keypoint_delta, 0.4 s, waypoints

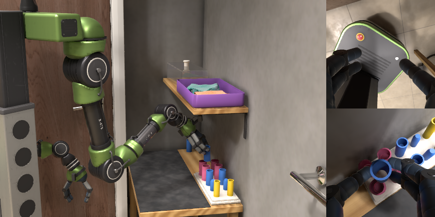R 182 593 1685, 66 73 -21, -33 3 -94, 22, tips 0 -20 145, 12 19 146, -12 19 147. L -371 836 1704, 0 100 0, 98 0 -18, 56, tips 0 37 145, 12 -36 147, -12 -36 146. Base. Camera 1480, 0 24 97, 100 0 0

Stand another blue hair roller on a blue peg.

R542503412481500440478499475t500508497i500493497m500491497 L500500500500500500500500500i500499500m500500500 B500500500
